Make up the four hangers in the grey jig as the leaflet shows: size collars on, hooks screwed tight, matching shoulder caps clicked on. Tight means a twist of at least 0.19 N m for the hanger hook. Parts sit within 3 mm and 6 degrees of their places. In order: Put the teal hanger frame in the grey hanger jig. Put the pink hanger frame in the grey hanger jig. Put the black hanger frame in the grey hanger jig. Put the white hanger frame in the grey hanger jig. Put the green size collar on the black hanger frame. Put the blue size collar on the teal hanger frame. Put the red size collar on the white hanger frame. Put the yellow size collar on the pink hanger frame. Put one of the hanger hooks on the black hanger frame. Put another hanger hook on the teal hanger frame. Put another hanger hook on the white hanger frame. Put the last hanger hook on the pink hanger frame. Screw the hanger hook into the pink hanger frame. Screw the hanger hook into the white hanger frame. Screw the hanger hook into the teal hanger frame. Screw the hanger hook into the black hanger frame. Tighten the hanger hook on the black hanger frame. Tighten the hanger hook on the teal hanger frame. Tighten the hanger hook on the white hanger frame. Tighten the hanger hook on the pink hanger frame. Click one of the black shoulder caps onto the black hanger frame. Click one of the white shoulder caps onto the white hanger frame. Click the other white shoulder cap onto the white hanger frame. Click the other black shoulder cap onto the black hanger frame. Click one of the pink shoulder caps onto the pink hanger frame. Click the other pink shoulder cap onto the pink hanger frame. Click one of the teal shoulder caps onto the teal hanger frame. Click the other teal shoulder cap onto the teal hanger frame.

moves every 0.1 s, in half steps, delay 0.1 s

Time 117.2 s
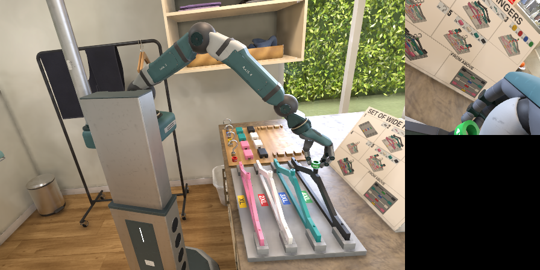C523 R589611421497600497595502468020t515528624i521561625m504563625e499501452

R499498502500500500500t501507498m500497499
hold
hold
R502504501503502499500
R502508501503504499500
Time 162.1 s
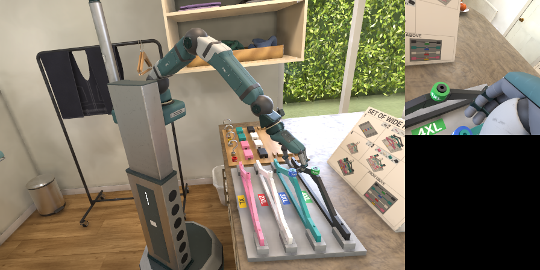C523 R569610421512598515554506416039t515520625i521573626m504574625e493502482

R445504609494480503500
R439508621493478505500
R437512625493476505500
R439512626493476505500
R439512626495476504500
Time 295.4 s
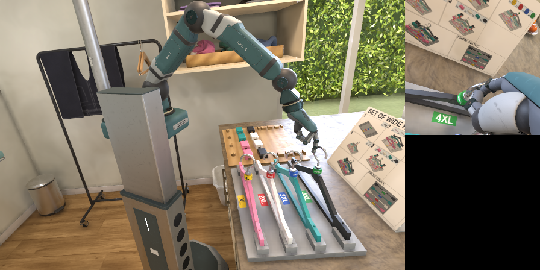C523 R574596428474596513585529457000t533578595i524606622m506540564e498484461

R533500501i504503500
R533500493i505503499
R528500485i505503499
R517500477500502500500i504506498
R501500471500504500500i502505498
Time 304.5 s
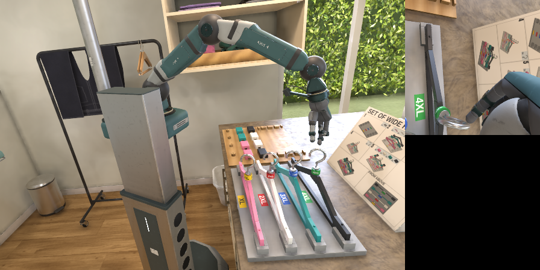C523 R589589421476583450570550550020t515520625i515566626m506544574e508495462

R503502499496484503500t500505500i500499500m500500501
R500500500499494502500t500503499i500497499m500500499
R500500500500498500500m500500499
Ri500499500m500500501
Rt500502500i500502500m500500501
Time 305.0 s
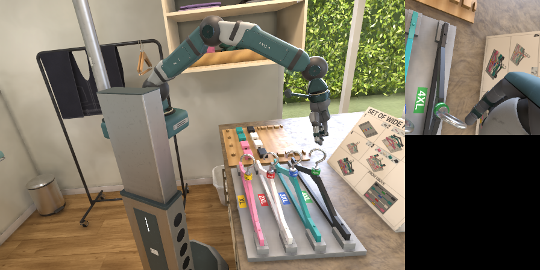C523 R590590420483581444560554559012t515527624i516563625m506544573e509496462

hold
R498500499
R498510499500498500500
R499522497499496502500
R500538500
R500548500
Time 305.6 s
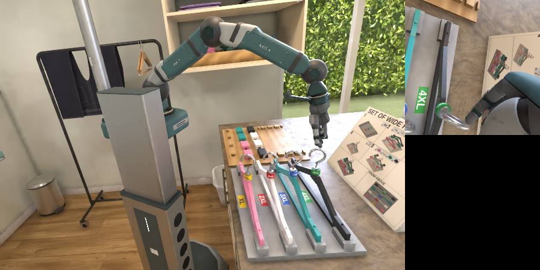C523 R590593420483581444559554560011t515529624i516565625m506544574e510497461

R500546500
R500534500501504498500
R501518498504520497500
R502504496509540496500
R501498494512554495500
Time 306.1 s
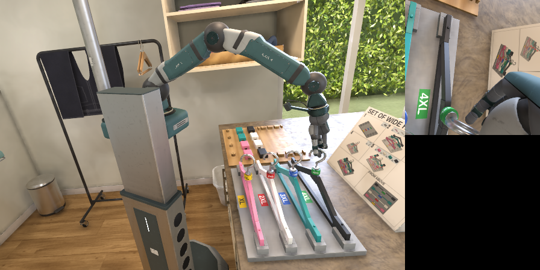C523 R590601420479582447565552555011t515529624i516565625m506544574e512501460

R501498494513560493500
R501498494513562493500
R501496494513560493500
R500498496513560493500
R500498496513560493500
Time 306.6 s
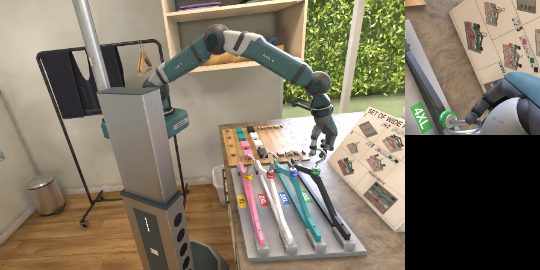C523 R589601419461588473588544519011t515529624i516565625m506544574e512503458

R500498496514562494500i499500501
R499500493514562494500i500501500
R499500493513562493500t501506499i500495499m500500499
R497500494513560493500t501510498i501491498m500500497
R497500494513560493500t501505499i500496499
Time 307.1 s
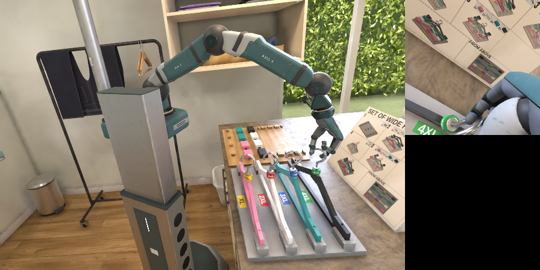C523 R589601419461592507588539473008t515530624i516563625m506544574e512504456

R497500494513562493500t501501500i499500500m500500497
R497500494513562493500m500500497
R494500495513560493500m500500497
R494500495513558493500i500501500
R494500495512554495500t502502500
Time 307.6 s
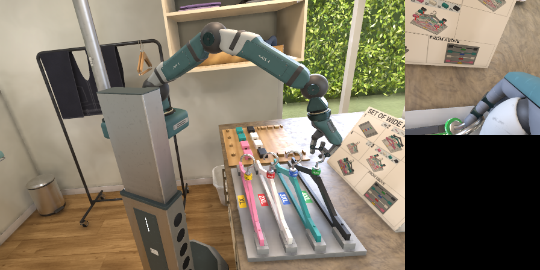C523 R589601419478591534565540436005t513532624i516560624m507544569e510502454

R496500495510550494500t503501500i500502501
R494500495510546494500i499503501m500500501
R494500495509544496500m500500502
R494502495509542496500
R497502496507528499500t506499501i499504501m500500502
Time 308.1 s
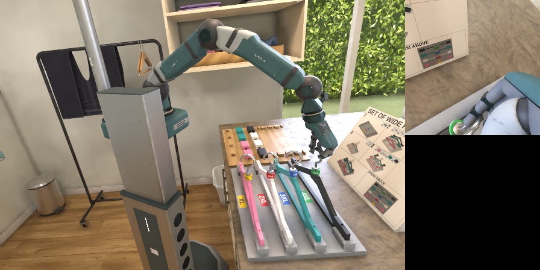C523 R589601419502588548534544417007t509530624i517560624m507544570e507499454

R496500498i498504501
Rm500500502
R498500499500502500500t507503500i499502500
Ri499502500
hold
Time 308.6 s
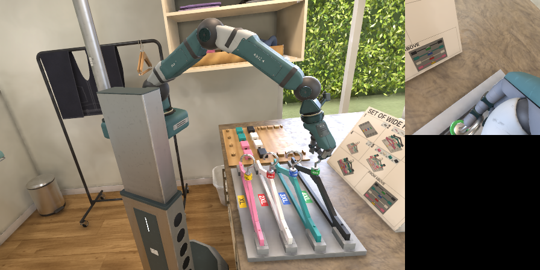C523 R589601419505587548530545416008t508529624i517560624m507544572e507498454

R500500500502500501500t507500500i499504501
R502500501499490502500t507499500m500500501
R503500499495478504500t506498500i498506501
R504500500493460505500t506497501m500500502
R506500501489444508500i499505500
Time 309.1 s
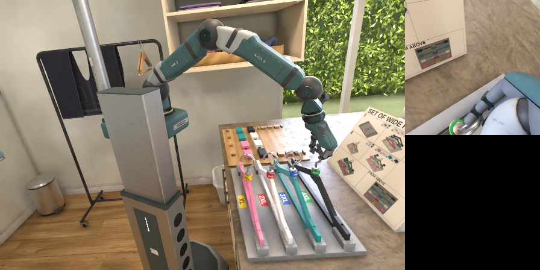C523 R589601419497588547539544419010t511529624i516564625m507544573e508499454

R507500504486436509500t504497500i499504500
R505500503486434509500t502499500i500502500
R507500504486434506500t500499500
R506498505486436506500t499500500i500499500
R506488505488444505500
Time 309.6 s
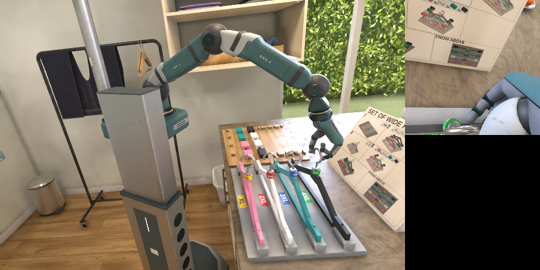C523 R589601419470592525576539448015t516526624i515568625m507544574e510503454

R504474505490456506500
R502456501495474504500
R497444501497486501500
R487452504495474502500
R476470508490454506500
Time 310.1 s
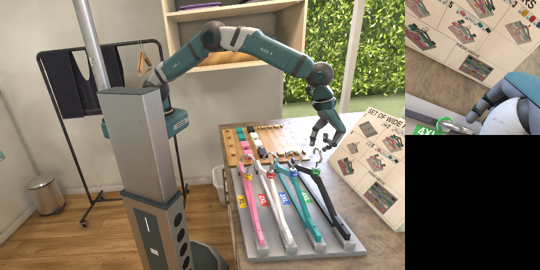C523 R589592419462592509587539470015t515526624i515567625m507544574e510501456

R469488508487440507500
R466498509486436509500
R462500507486434509500
R461500509486434509500
R460500508485434508500
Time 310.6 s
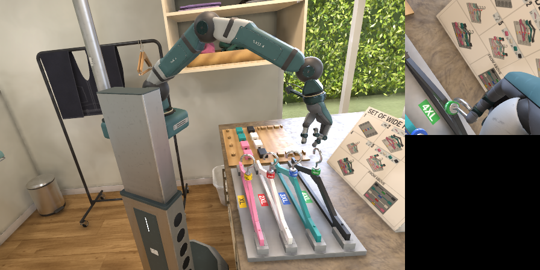C523 R580590420461588473588544519015t515526624i515567625m507544574e504491460

R460502508486434506500
R461502506485436508500
R462500507486438509500
R470500505490452506500
R480502503493468505500
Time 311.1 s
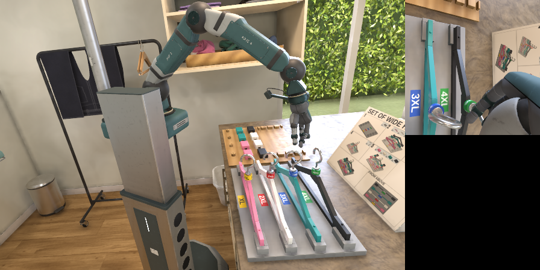C523 R571590420478582447566553553015t515526624i515567625m507544574e499485463

R490500502496484503500
hold
hold
R500500500
R500502500t500501500
R500512500t501506499i501494499m500500499
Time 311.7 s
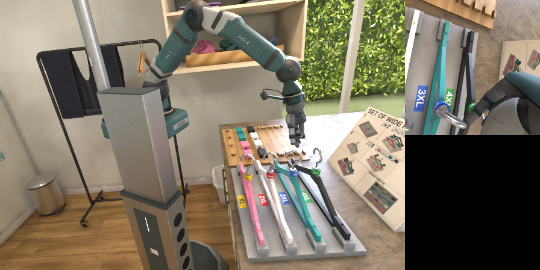C523 R570590421483580443560555559015t515526624i515567625m507544574e497483463

R498524499t500501500i500499500m499500500
R498540499t501508498i501493498m500500499
R500550500t500499500i500501500m500500501
R500544500500498500500t500506499i500495499m500500499
R500532500500502500500t500509498i501492498m500500497
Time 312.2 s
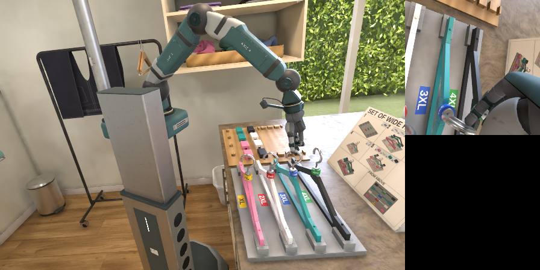C523 R570598420482580443560555559007t516531623i516563624m506543574e500486462

R501516498504522497500t500511497i501490497
R502504496509544496500t500494501i499506501m500500501
R503498495512558495500t500489503i498510503
R503498495513562493500t500488503
R501498494513564493500t500496501m500500501
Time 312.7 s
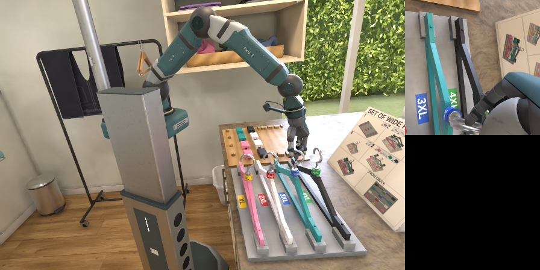C523 R570601420467585459579549537011t515528625i515565625m506544574e502489460

R499498493513564493500
R499498493513564493500t500502500
R501498494513564493500t500501500
R501498494513564493500
R498500495513564493500
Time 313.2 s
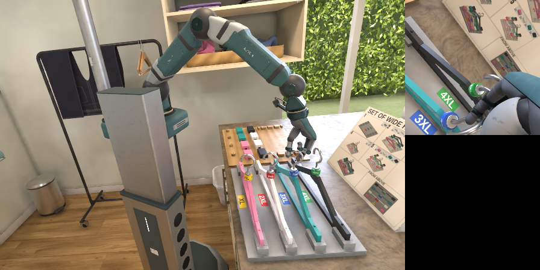C523 R569601420458590489591542496012t515527625i515565626m506544574e502490458

R497500494512564490500
R497500494512566490500t501501500
R497500494514566491500
R495500493513564493500
R495500493513564493500t500501499
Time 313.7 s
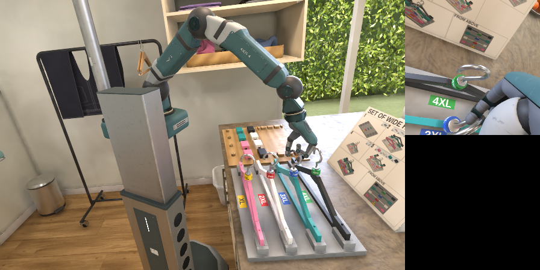C523 R569601420468592522578539450011t515528625i515565626m506544574e500490456

R494500495513564493500
R496500495513562493500
R496500495511558492500
R494502495510552494500t503502500i499502500
R493502496510546494500t505503500i499503500
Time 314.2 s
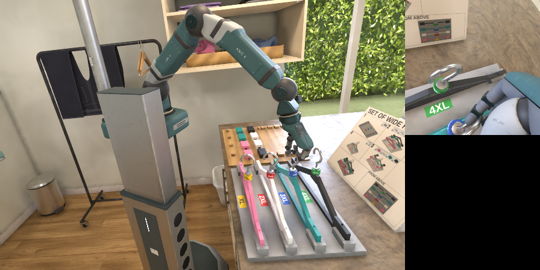C523 R569601420492590543545542421012t511527624i516564625m506544574e498488455

R495502497509544496500
R495502497509542496500t508504500i498504500
R496502498506528497500t510504500i498505501
Rt511505500
Rt512506499i497506501
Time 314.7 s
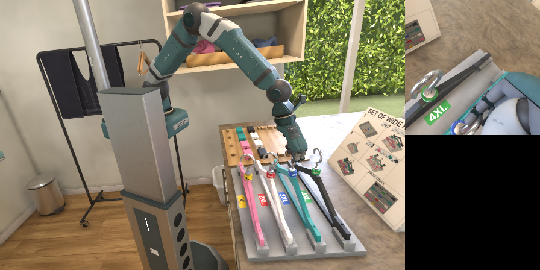C523 R569601420510587548521545413012t509526624i516563625m506544574e496486455

Rt513506499i497506501
Rt515506499i497507501
Rt516507499
R498502499501500503500t516505499i496509501
R501502498500492504500t517505499i496510501
R501502498497478505500t518505499i496511501
R504502497492460507500t518505498
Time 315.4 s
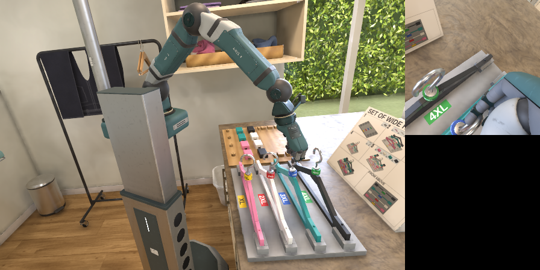C523 R569601420507588548526545414012t511527624i516564625m506544574e497486455

R505502498491444509500t517505498i496511500
R507502499488436510500t514504498i496511500
R507502499488434510500t509502499i496511500
R507502499486432509500t505500500
R507498499486434509500t493500501i500501501
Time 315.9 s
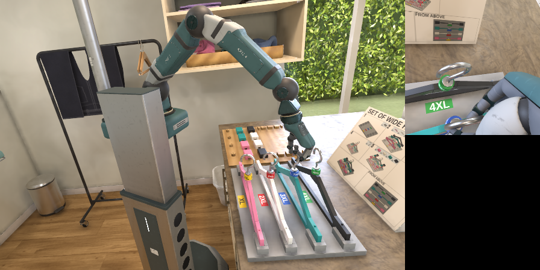C523 R569601420478592534563540433010t528531623i515568625m506544574e499489455

R507486499489442508500t489505500i501493499m500500498
R508472502492456507500t490511497i502486497m500500497
R503452504495474504500t493495501i500499500m500500501
R498440504497484501500
R487452504494470503500t498489502i499508502
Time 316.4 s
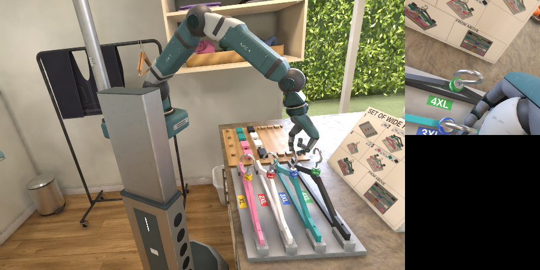C523 R570594419464592516582539459004t516533623i516562624m507543573e499488457

R474478507490448506500t499496501
R469494508486436509500i500501500
R466498509486432509500
R463500510486432509500
R463502510486432509500
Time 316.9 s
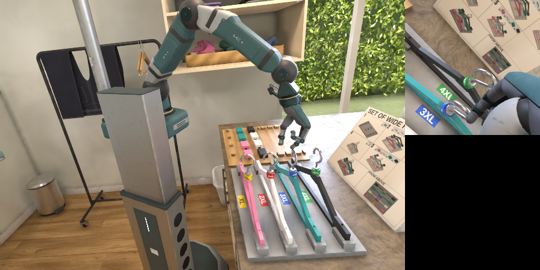C523 R562589420458590486591542498014t515526625i515567625m507544575e494482460

R463502510486432509500
R464502508486432509500
R462500507486434509500
R461502505486438509500
R469500504489450508500
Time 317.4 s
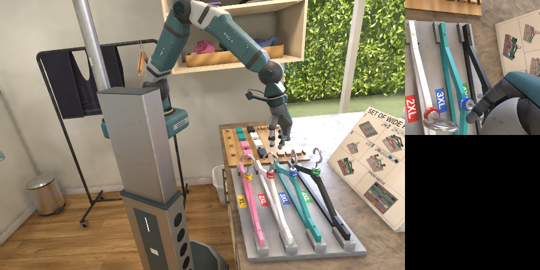C523 R553590421471583453575551543014t515526625i515567625m507544575e489477464

R480500503493466505500
R490500502496482503500
hold
hold
hold
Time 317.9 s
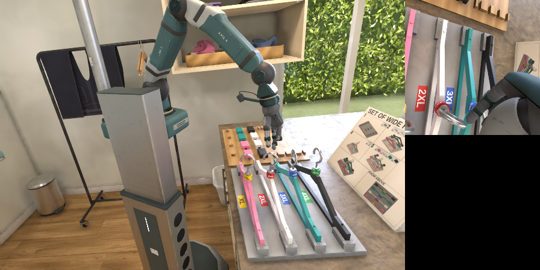C523 R550590421480580443562555556014t515526625i515567625m507544575e486474465

R501512498t500504499i500499500m500500499
R501524498500502500500t501508498i501495499m500500498
R501540498t500504499i500499500m500500499
R502550501t501506499i501495499m500500499
R501546503t501508498i501492498m500500497
R501532503500502500500t500496501i500501501m500500501
